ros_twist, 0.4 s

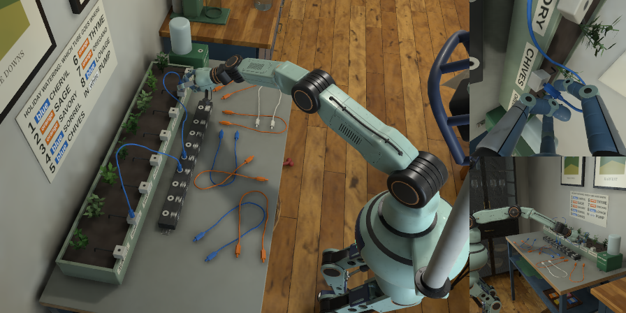R 746 -434 950, 84 -10 -54, 53 -10 84, 27, tips 0 26 109, 17 10 146, -16 10 146. Base. Camera 342 780 2072, 11 -63 -77, -98 -17 1

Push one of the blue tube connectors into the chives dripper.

twist: {linear: {x: 0.013, y: 0.002, z: 0.040}, angular: {x: 0.00, y: 0.00, z: 0.00}}
gripper: {position: 0.027}
thumb: {thumb_x: 0.000, thumb_y: 0.000, thumb_z: 0.000}
index: {index_x: 0.000, index_y: 0.000, index_z: 0.000}
middle: {middle_x: 0.000, middle_y: 0.000, middle_z: 0.000}
cmd_vel: {linear: {x: 0.000, y: 0.000}, angular: {z: 0.000}}
